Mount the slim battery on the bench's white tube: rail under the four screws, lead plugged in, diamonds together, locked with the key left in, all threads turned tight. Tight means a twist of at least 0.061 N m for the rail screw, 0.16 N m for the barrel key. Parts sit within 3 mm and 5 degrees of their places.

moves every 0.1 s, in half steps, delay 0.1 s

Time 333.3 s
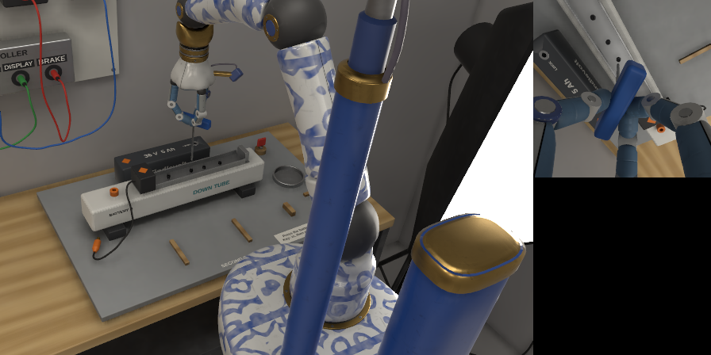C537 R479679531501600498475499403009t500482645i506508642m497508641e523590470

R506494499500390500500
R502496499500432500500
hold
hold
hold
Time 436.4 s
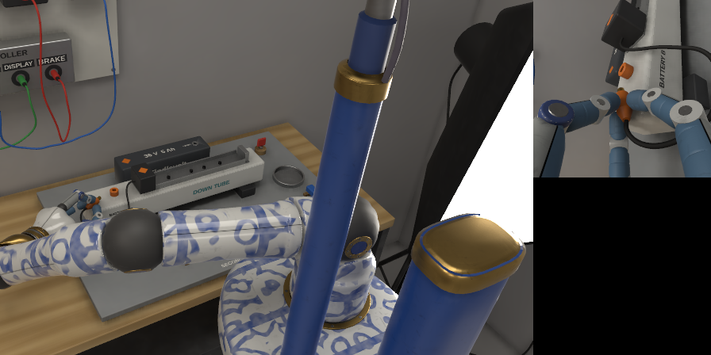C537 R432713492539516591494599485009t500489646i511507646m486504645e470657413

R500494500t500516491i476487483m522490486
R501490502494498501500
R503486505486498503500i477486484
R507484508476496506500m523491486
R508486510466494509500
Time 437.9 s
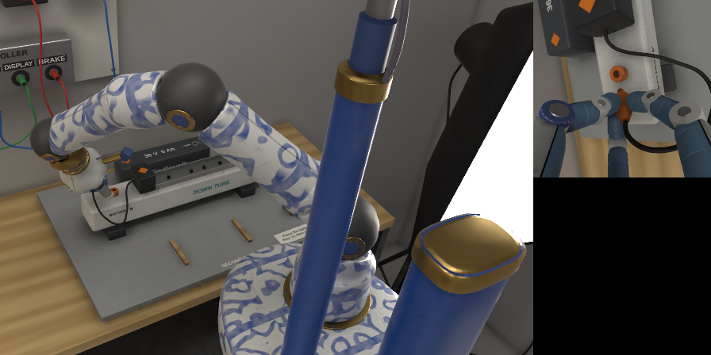C537 R436705499515586550484552416008t500490645i510507646m486502645e486608436

R510486518458492512500
R511488517457494513500
R511490517457494513500
R510490518458492512500i478485484
R509490516458492512500
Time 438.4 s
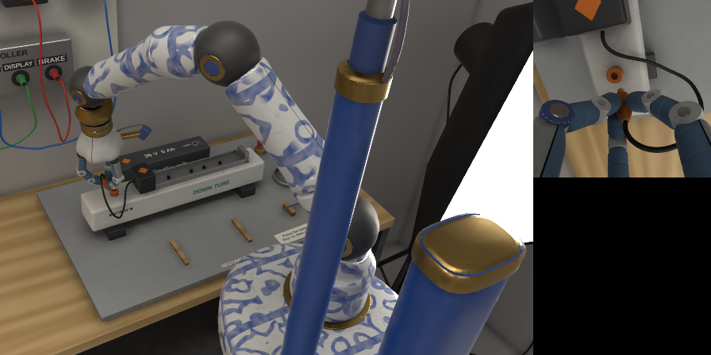C537 R439702502501600510487510401008t500490645i510507646m486502645e499600460

R509490516460494511500e519510558
R509494511470496508500e510512543
R506498506482496505500
R502498504490498503500
hold
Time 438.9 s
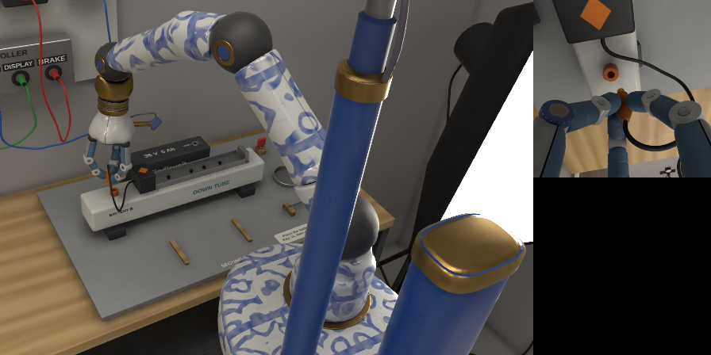C537 R440700504494599486491486401008t500490645i510507646m486502645e502602470

hold
hold
R501504502
R503506505
R504508511t500515492i478484483m524492486
R505512513500502500500
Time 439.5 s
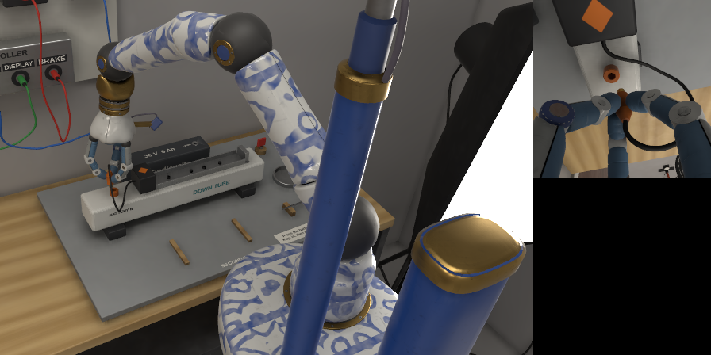C537 R440701505494599486491485401008t500490645i510507646m486502645e502603472

R504514511
R502512508
R502508504
hold
R500502500
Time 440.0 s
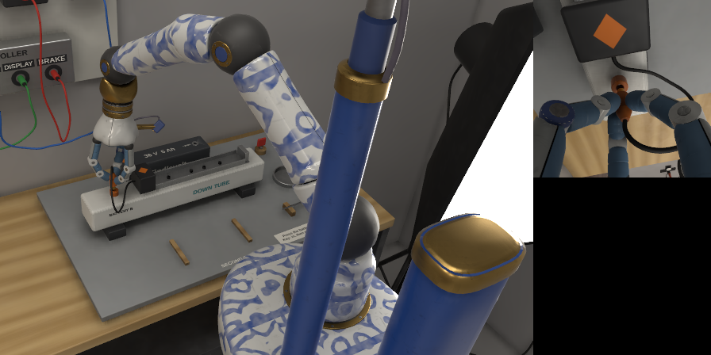C537 R441705507494599486490485402008t500490646i511506646m487502645e502604473

hold
hold
hold
R500502500502500499500
R500504500
R502506499
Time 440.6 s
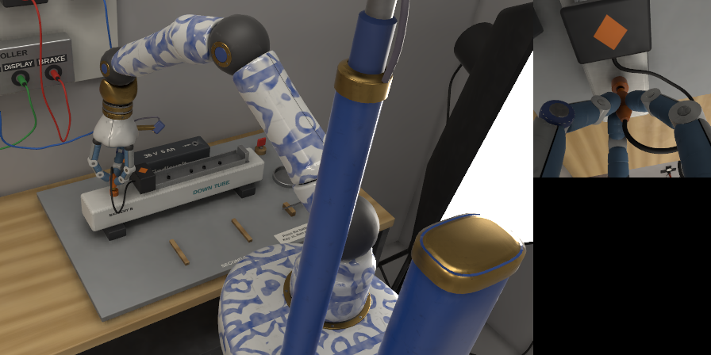C537 R441705507495599486490486401008t500490646i511506646m487502645e501604473

R502508499
R500508500
R500510500
R500508500500498500500
hold
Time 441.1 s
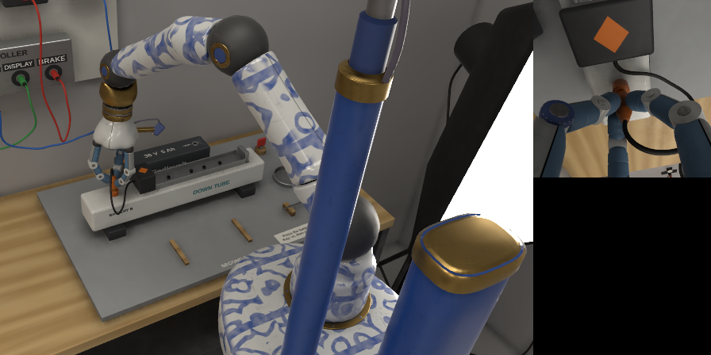C537 R441706508495599487490486401008t500490646i511506646m487502645e501605473

hold
Rt500524483i467479470m534486473
R501508497t500533474i460475455m541482459
R501510497t500533474i459475454m542482458
R499514498i460475453
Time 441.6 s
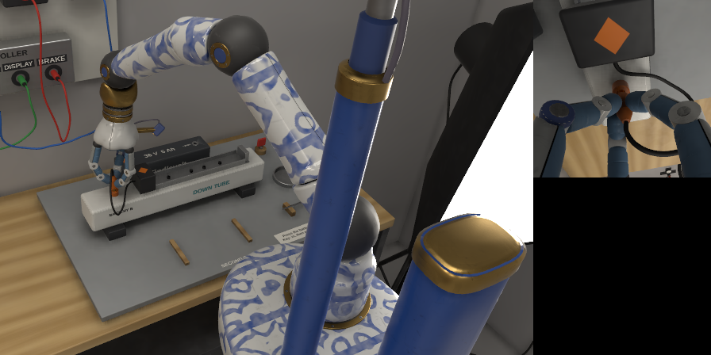C537 R441707508495599487491486401006t500491644i510507646m487501644e501605473

Ri460474453
Ri466476459m536491467
hold
R492506498
Rt500490505i508500504m498514507
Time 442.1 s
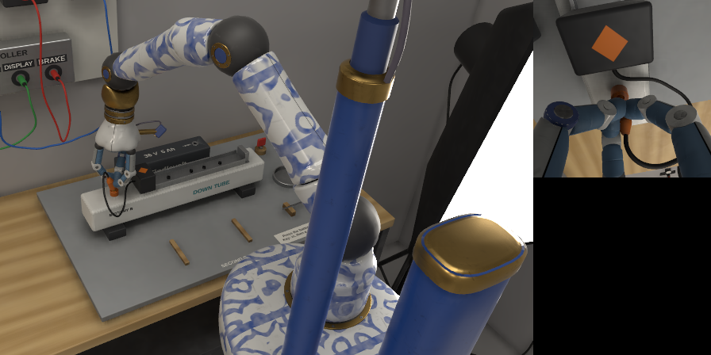C537 R442708508495599486491486401000t500497642i503506643m491493639e501605474

R493504499m500513507
R496502500
R500500500m505510504
R504496498m505506502
R505492497m506505501
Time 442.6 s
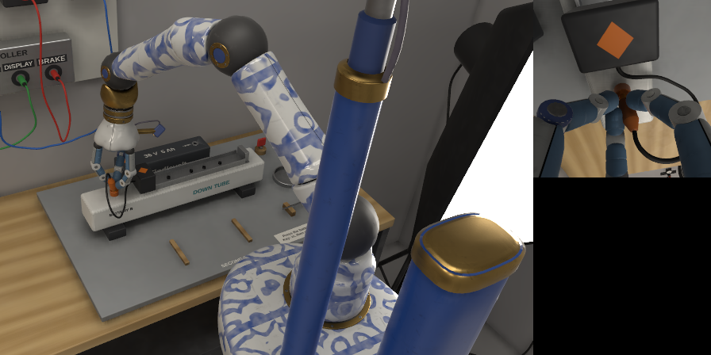C537 R441707508495599487491486401008t500487646i511506647m490499646e501605474

R503492496m507503501
R500494500t500516491i479488486m519491486
Rt500501500i499499500m501500500
Rt500502501i498499501m500501501
hold
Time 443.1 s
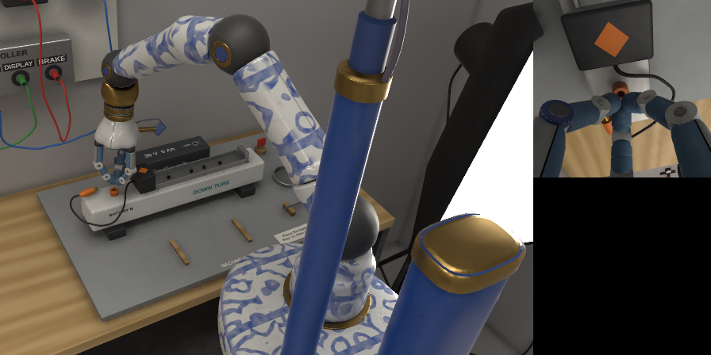C537 R442706508495599487491486401002t500489646i509504646m495503647e502604473

Rt500504500i496498500
Rt500505500i495498500
Rt500505499i495498498m503498498
R500498500t500504497i493497495m507495495
R500496500t500498498i499500497m500499497
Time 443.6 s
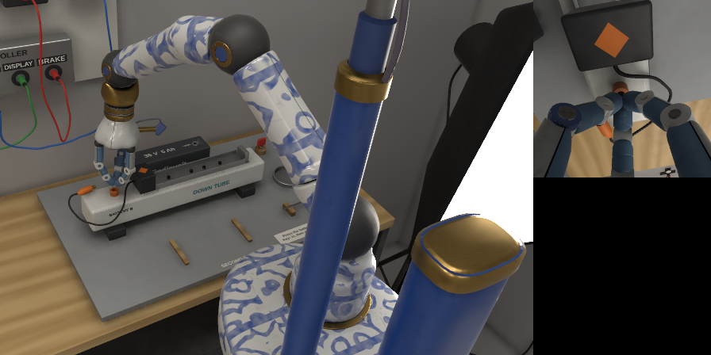C537 R442706508495599487491486401000t500492647i507504647m495504647e502604473

R497492499504502498500t500490499i508505499m491505499
R491488496511506496500t500487500i511507500m486508500
R484488493522512490500m488507501
R477490488531518485500
R470492487538522481500
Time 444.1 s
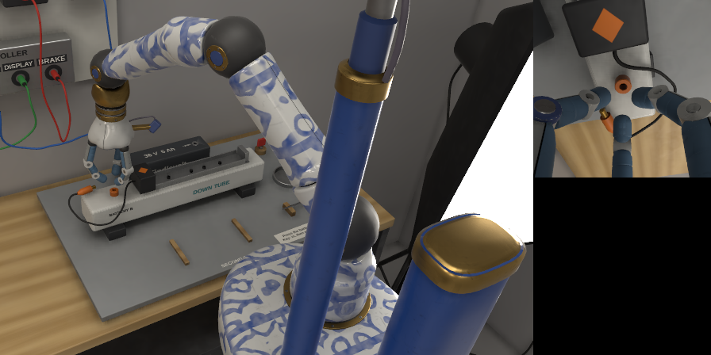C537 R439704507500600498484498401024t500479646i517510646m483510646e500603469

R467496486544524480500
R467498486546526479500
R465498487546526479500
R465498487546526479500
R465500487546526479500
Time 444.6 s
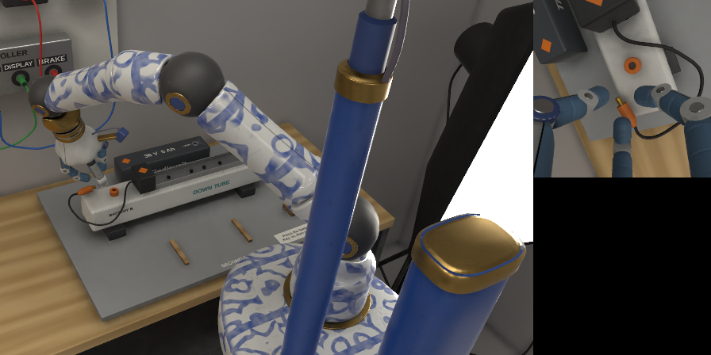C537 R431703505522591535466541415027t500478646i519511647m481511647e485611451

R465500487545524478500
R466502489543524479500
R470508491540522482500
R478514494531516485500
R487516493519510489500
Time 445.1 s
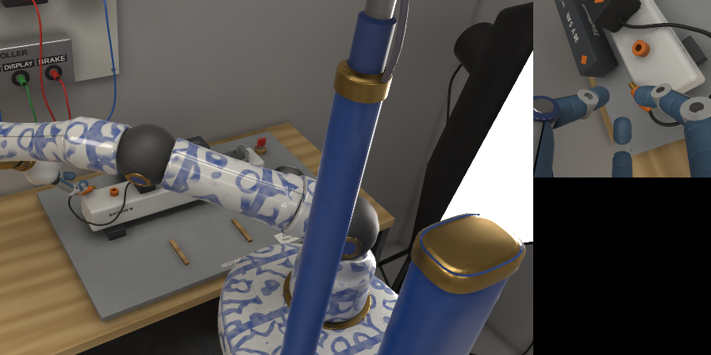C537 R423702502547566558461575447027t500478646i519511647m481511647e470639442

R496516497511506494500
R501512502
R501506502
hold
hold
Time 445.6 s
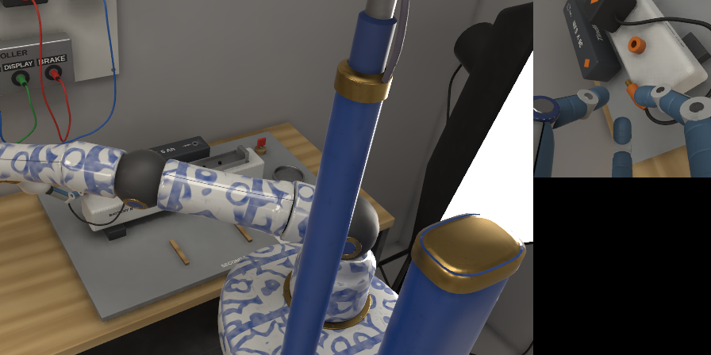C537 R422705502552560561462580454027t500478646i519511647m481511647e468654445

hold
R501502502
R505506504500498500500
R506508506
R505508504500498500500
R504508507
R506508506500498500500
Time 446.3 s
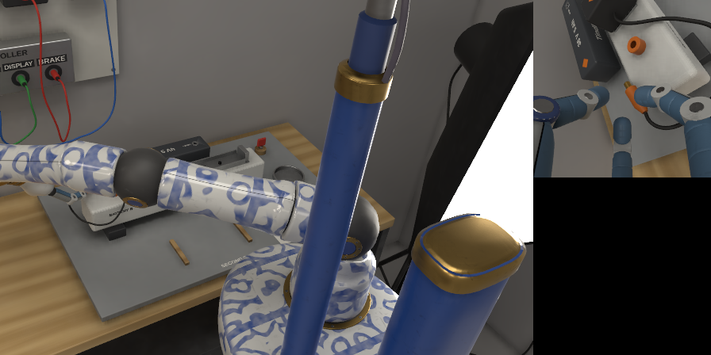C537 R423707503551560561463580453027t500478646i519511647m481511647e468652444

R506508506
R505506504498498501500
R506508506
R507508505500498500500
R505508504
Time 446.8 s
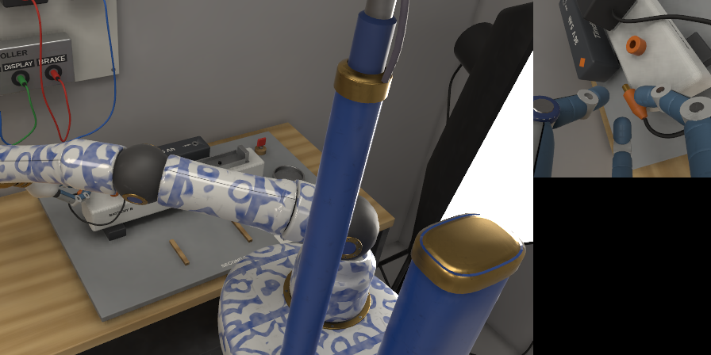C537 R425710505550561562463579452027t500478646i519511647m481511647e468649443

R502508504501498502500
R502508504
R500506500
R500508500
R500508500
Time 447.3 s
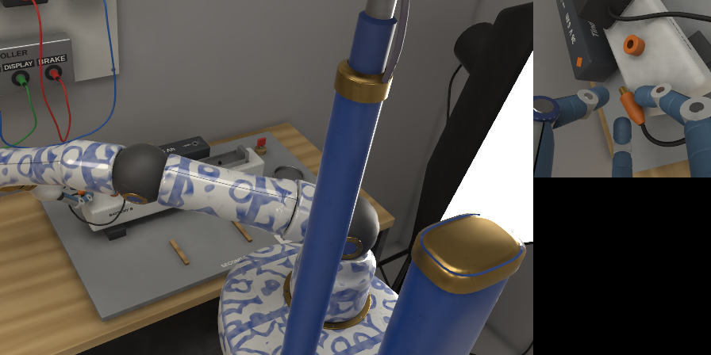C537 R425712505549561563463580452027t500478646i519511647m481511647e468649442

hold
Ri501502500
R501502502i501503501
hold
R500500500i501504501
hold
Ri502505501
hold
Ri502505502
Ri502506502
Rt500502500i499503501m503498500
Rt500505500i496500501m504497500
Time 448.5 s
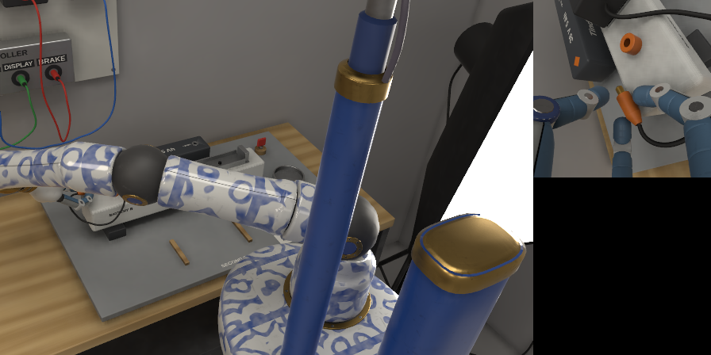C537 R425712505549561563463580452026t500479646i518509646m482511647e468649442

R500502500499500498500i496499500m505497500
Rt500505500i495499500m505497500
R500504500t500505500i495498500m505497500
R499504498t500505500i500501500m501500499
R499506498t500505500
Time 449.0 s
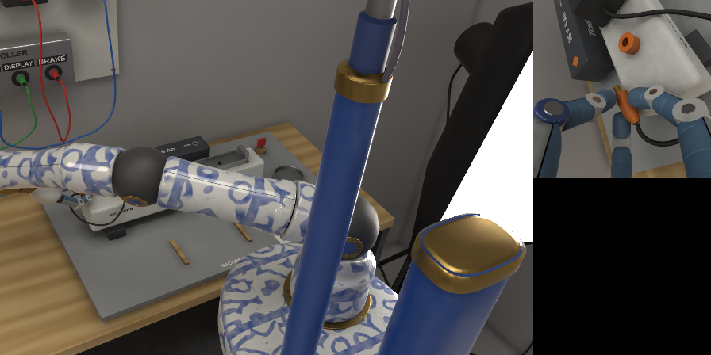C537 R425713505549561562464580452014t500487646i514506647m486507647e468651443

Rt500505500
Rt500500499i499503501m502500500
Rt500503498i494500499m507497498
Rt500506496i490498496m511495495
R500498500t500507497m511495495
